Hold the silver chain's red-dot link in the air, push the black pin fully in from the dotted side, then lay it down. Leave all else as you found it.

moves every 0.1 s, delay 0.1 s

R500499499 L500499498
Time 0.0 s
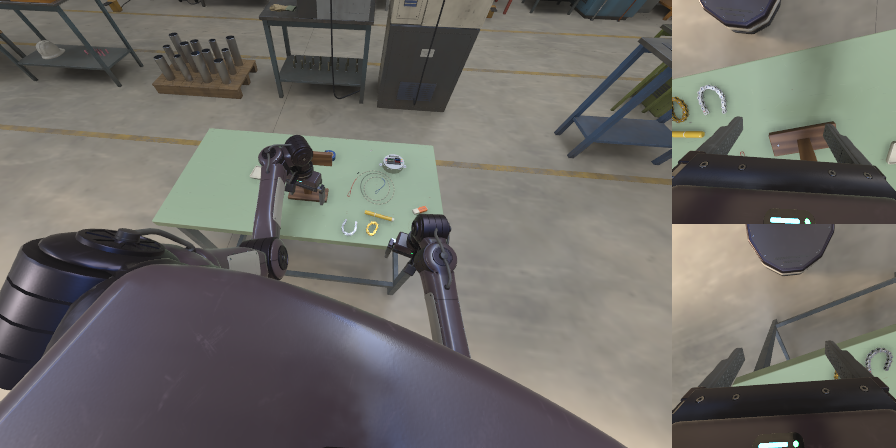C560 R560666314500600500408500539110e560620224 L478662374500600500408500539110e466611293

B501499503
B503497509
R501500499 B505493519
B508489529
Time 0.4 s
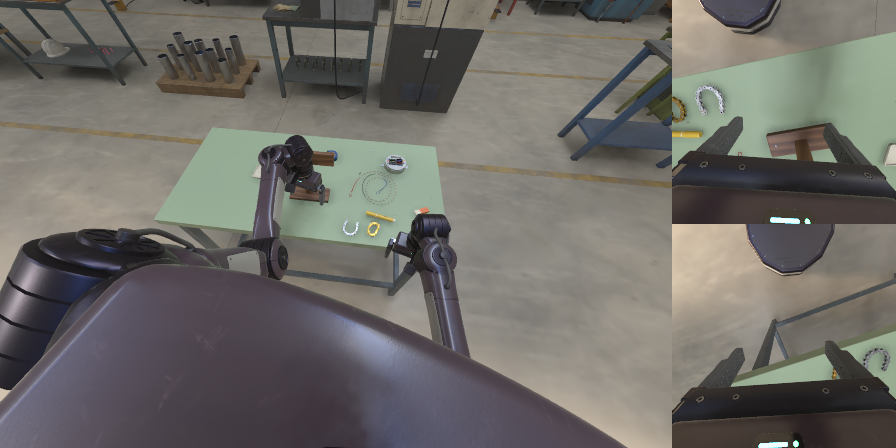C560 R560665314500600500408500539110e560620224 L478662374500600500408500539110e466611293

B511486537
B514484545
B516481553
B518479560
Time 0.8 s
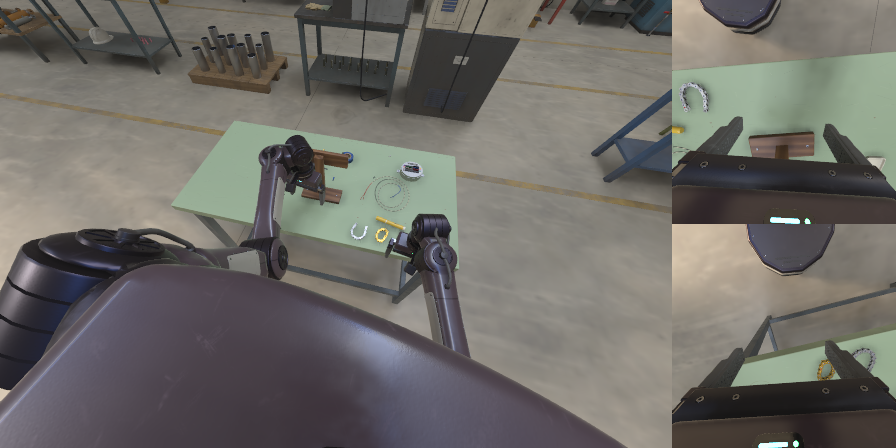C560 R560666315500600500408500539110e560620224 L478662375500600500408500539110e466611294

B520477565
B522476570
B523474574
B524473577
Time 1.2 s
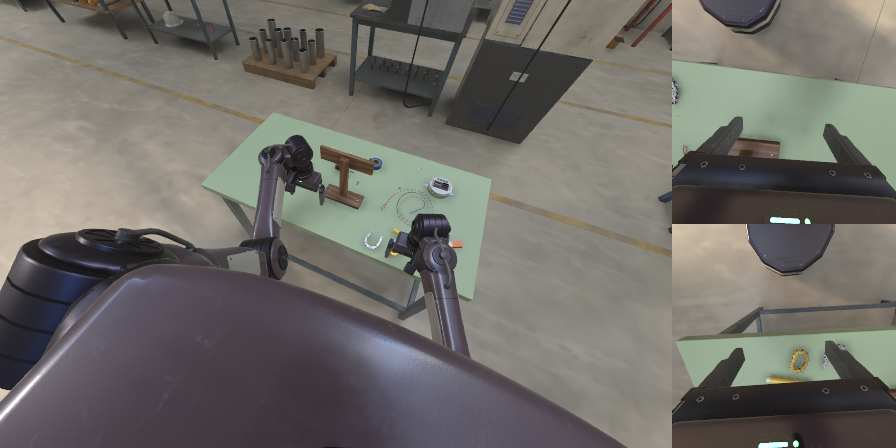C560 R560666315500600500408500539110e560620224 L478662374500600500408500539110e466611294

B525472579
B525473579
B524473578
B524473577
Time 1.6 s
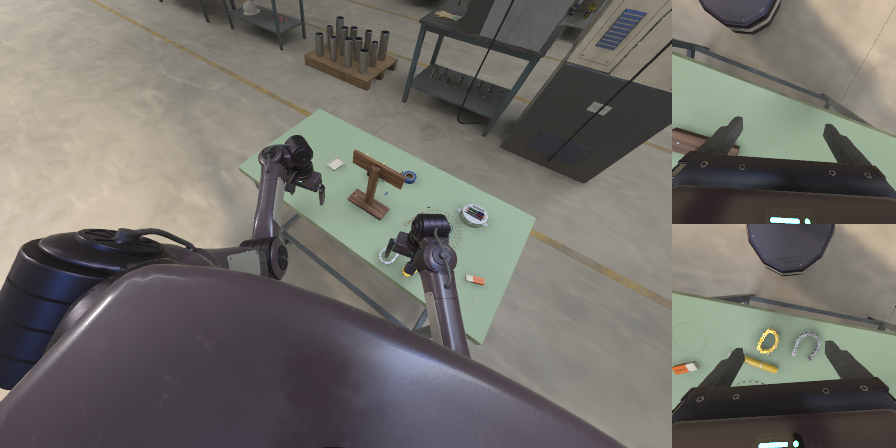C560 R560666315500600500408500539110e560620224 L478662374500600500408500539110e465611293

B523474574
B521476569
B520478564
B518480559
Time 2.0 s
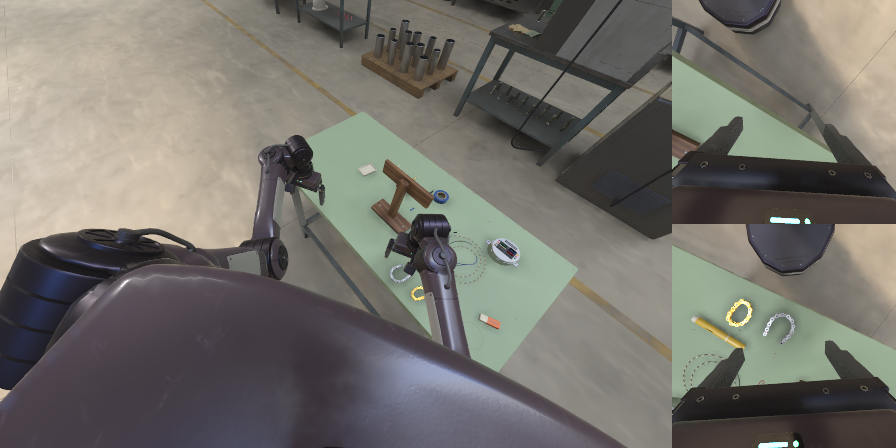C560 R560666314500600500408500539110e558620222 L478662374500600500408500539110e465611294

B516482552
B513484544
B510487536
B508490527
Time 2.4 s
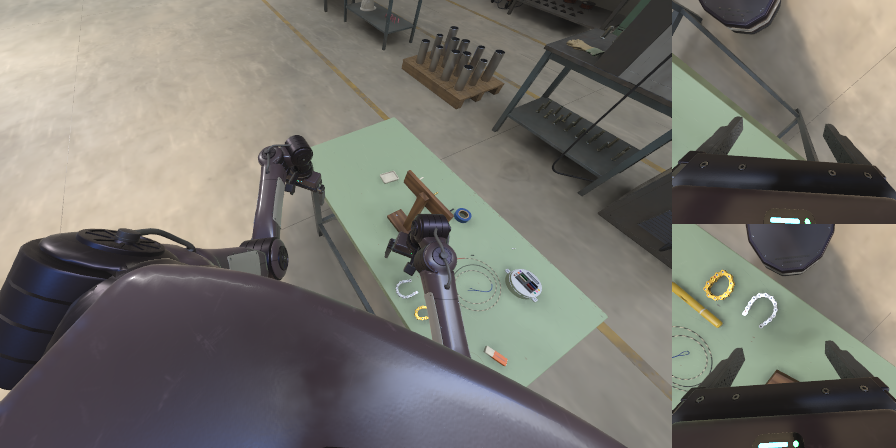C560 R560666314500600500408500539110e560620223 L478662374500600500408500539110e465611293

B505493518
B502497509
hold
hold
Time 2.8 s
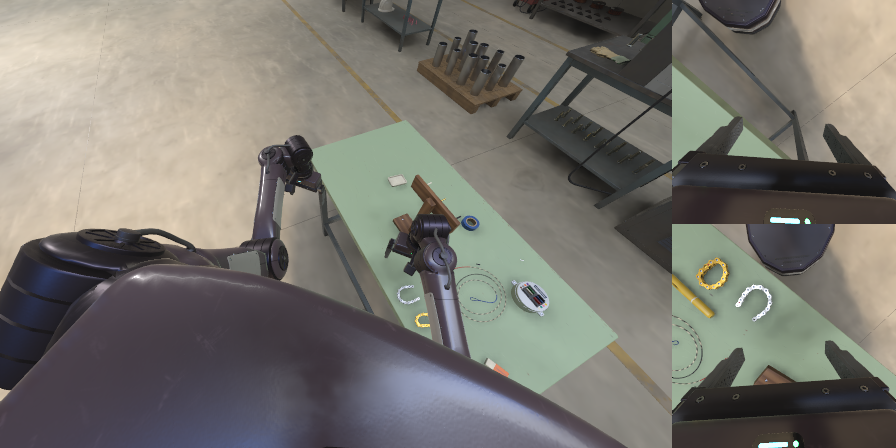C560 R559666314500600500408500539110e559620223 L478662374500600500408500539110e465611293

hold
hold
hold
R503498496505503497460
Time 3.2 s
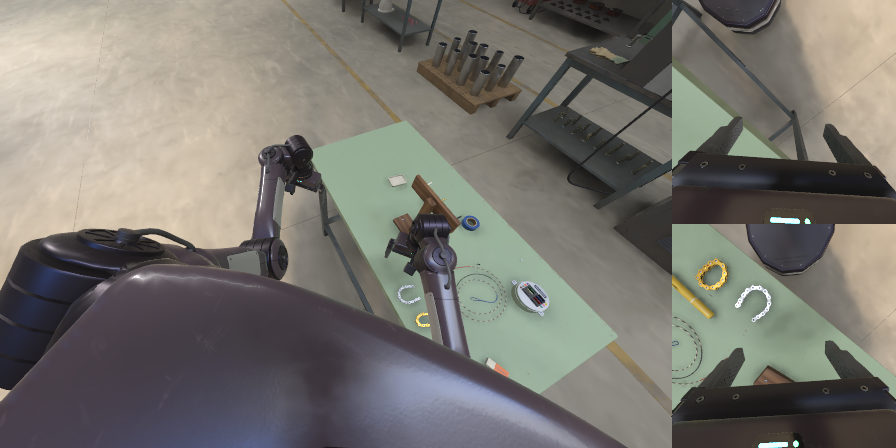C560 R560666314500600500408500539110e560620224 L478662374500600500408500539110e466611293

R505496492511506494460
R509496486514511493460
R513497482515517494500
R517502478512521499460
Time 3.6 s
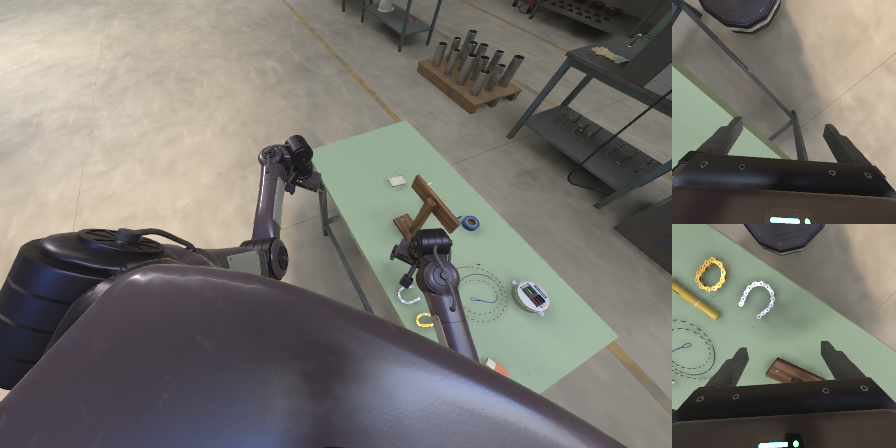C560 R563664310510598516414501551091e568620214 L478662374500600500408500539110e466611293

R519508477507524504460
R519515477500525507460
R518520477494525509467
R517526478490524509500
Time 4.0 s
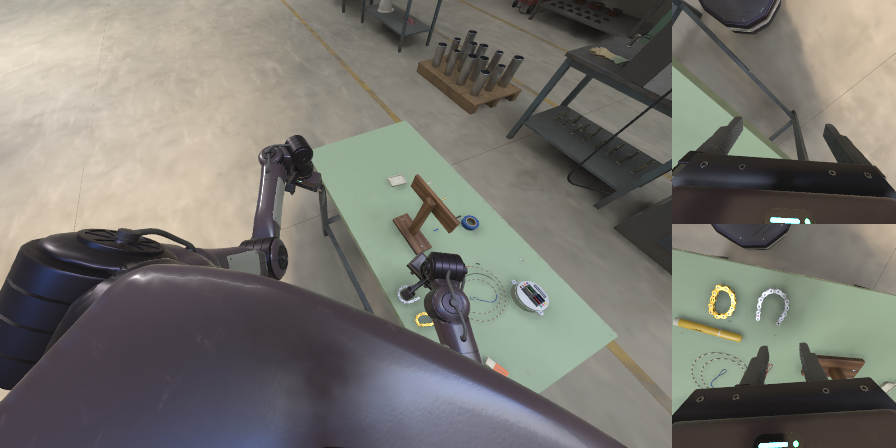C560 R571669301510598518438492578034e569619202 L478662375500600500408500539110e465611294

R514530480489521509500
R510531485491515507500
R506529490494508504500
R504522495497504502500
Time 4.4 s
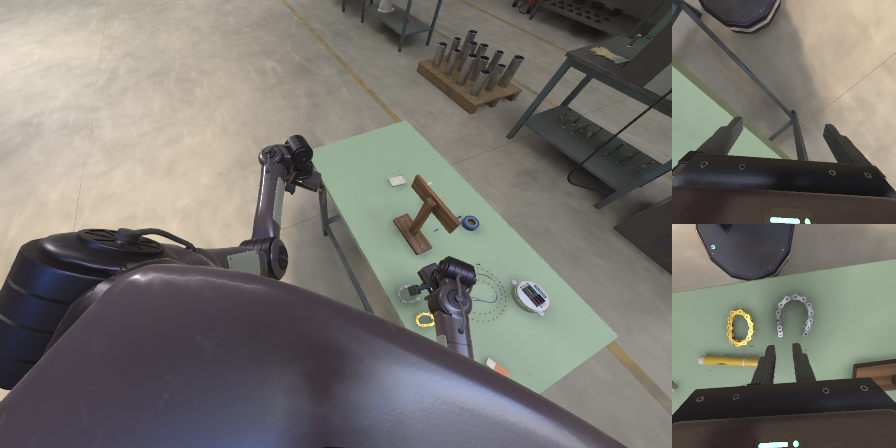C560 R577683294501600502463499593022e558620204 L478662374500600500408500539110e465611293

R502515497
R500507498
R500502499
hold
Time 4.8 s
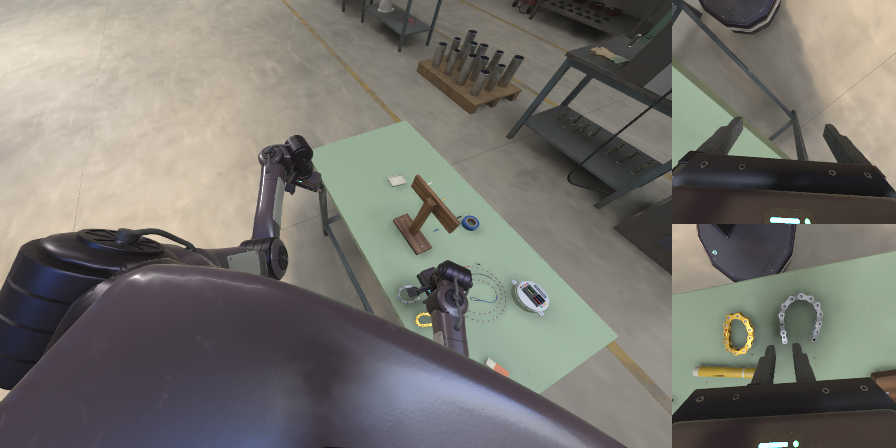C560 R577688293499600500465500594022e555620206 L478662374500600500408500539110e465611293

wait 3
R500499498
hold
R500499498
hold
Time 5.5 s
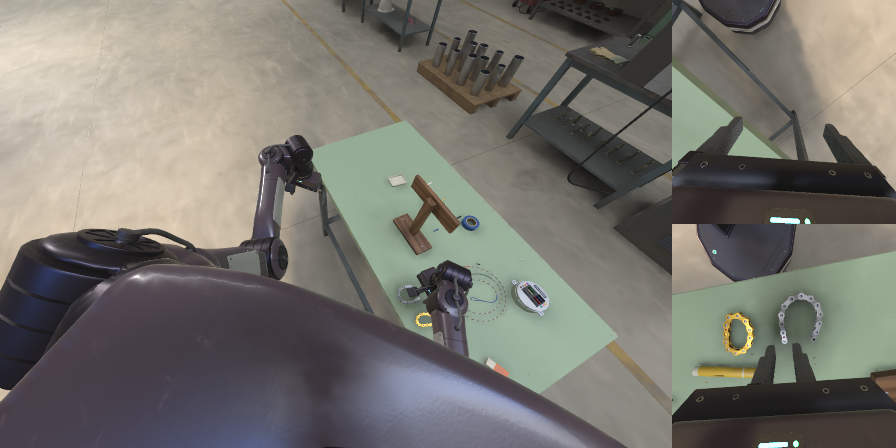C560 R577688293500600500465500594022e555620206 L478662374500600500408500539110e466611293

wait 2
R500501499500499499500
R499502499500498499500
R499503499500498500500
R499504500500498500500
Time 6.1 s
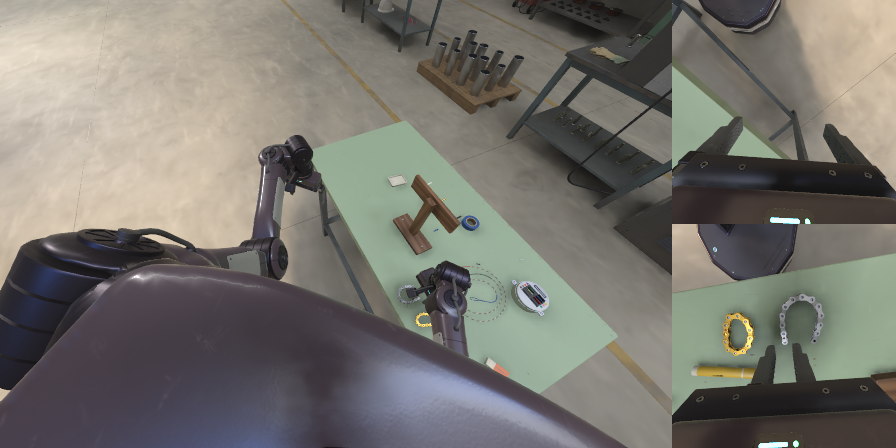C560 R577689293500600500463500593022e556620206 L478662374500600500408500539110e465611293

R499504500500498500500
R499503499500498500500
R500503499
R500504499
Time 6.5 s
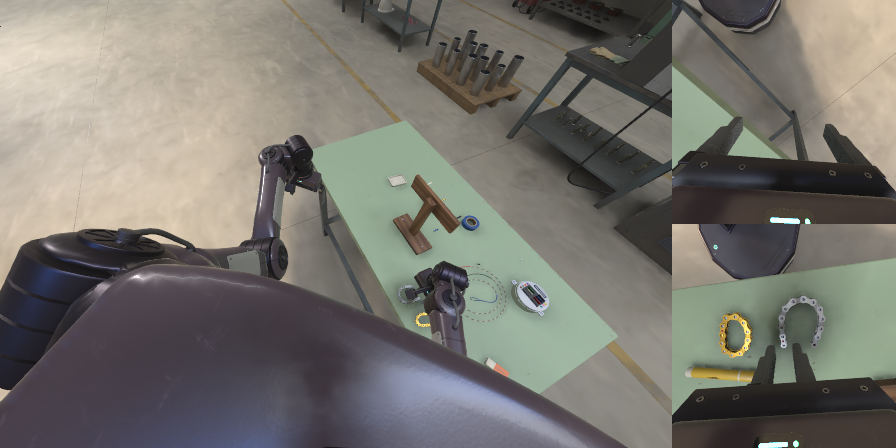C560 R577691293500600500461501592022e556620207 L478662374500600500408500539110e465611293

R500504499
R500504499
R500503499
hold
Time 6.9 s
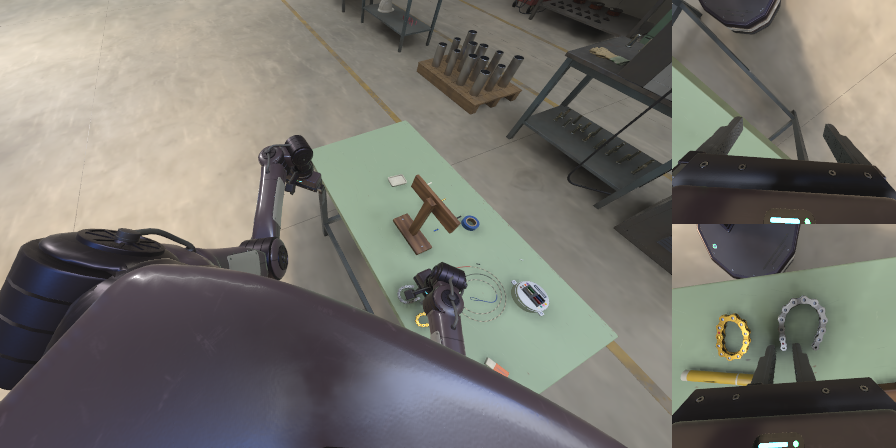C560 R577693293500600500461501592022e556620207 L478662374500600500408500539110e465611293

R500501499
hold
hold
R500500499
R500501499
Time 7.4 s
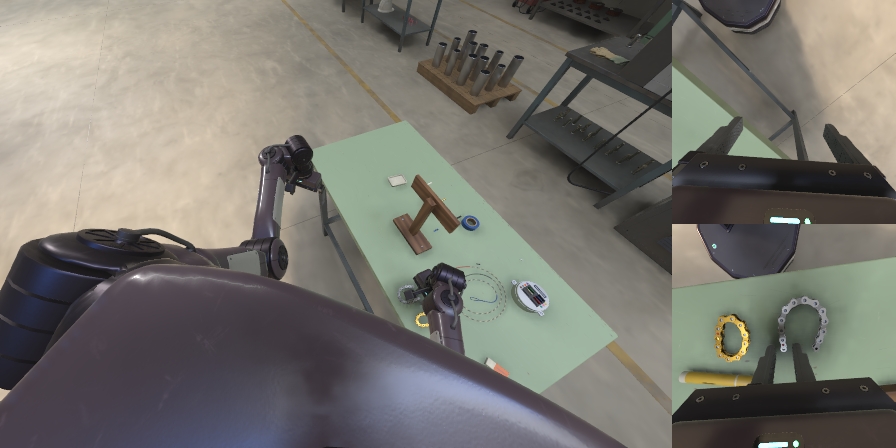C560 R577693293500600500461500592022e555620207 L478662374500600500408500539110e465611293

hold
R500501499
hold
R500501499
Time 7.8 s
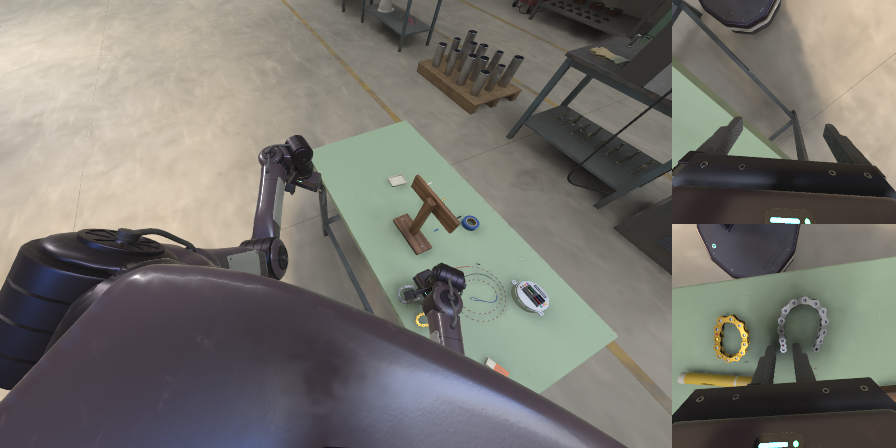C560 R577694293500600500461500592022e555620207 L478662374500600500408500539110e465611293

hold
R501502498
hold
R500500499
hold
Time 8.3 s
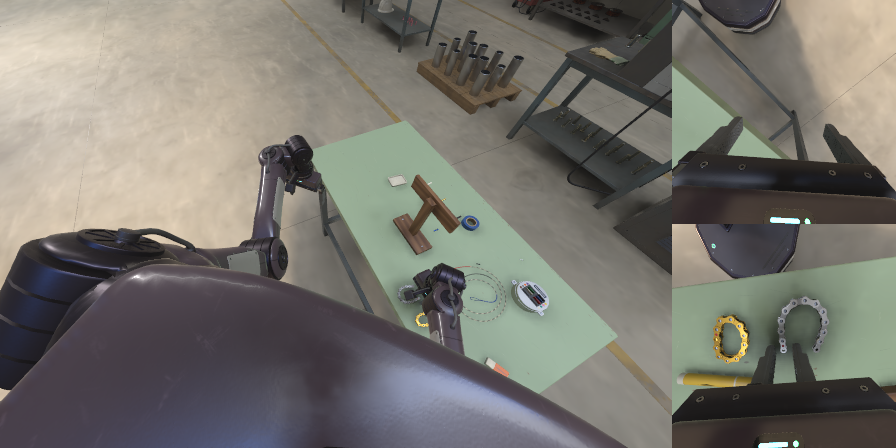C560 R577694293500600500461500592022e555620208 L478662375500600500408500539110e466611294

hold
hold
hold
hold
R501500499500500500478
